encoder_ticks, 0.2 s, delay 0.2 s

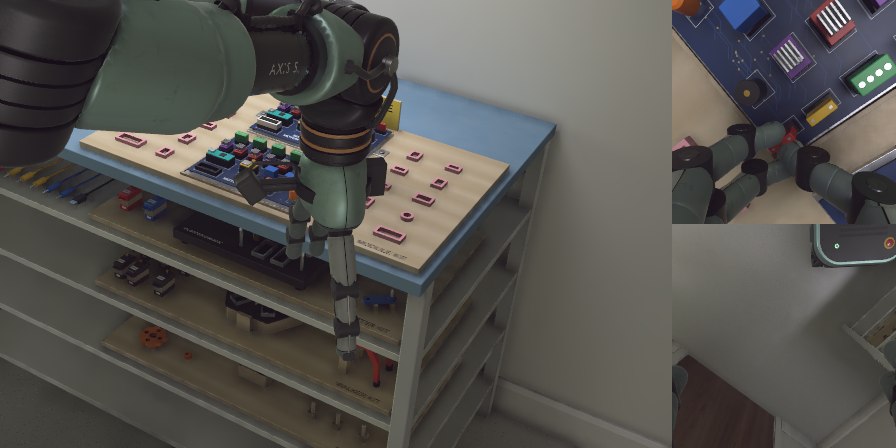R joints -24 88 132 71 -74 -46, 326 -370 1069, 0 0 -100, 0 100 0, 126, tips 0 -75 146, 12 74 147, -12 74 147. L joints 27 7 49 16 -81 -94, 526 261 824, -6 -17 -98, -5 98 -17, 0, tips 0 4 144, 12 -7 145, -12 1 143. Torso joints 877. Base. Camera 127 -1007 1584, 26 79 -55, 96 -27 6
1769,3044,3551,2861,1211,1527,126,0,-75,146,12,74,147,-12,74,147,2354,2127,2611,2233,1128,977,0,0,4,144,12,-7,145,-12,1,143,877,0,0,2048

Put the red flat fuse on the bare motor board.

1818,2946,3547,2828,1113,1493,126,0,-75,146,12,74,147,-12,74,147,2366,2125,2565,2232,1159,969,0,0,-22,126,12,16,133,-12,16,134,877,0,0,2048
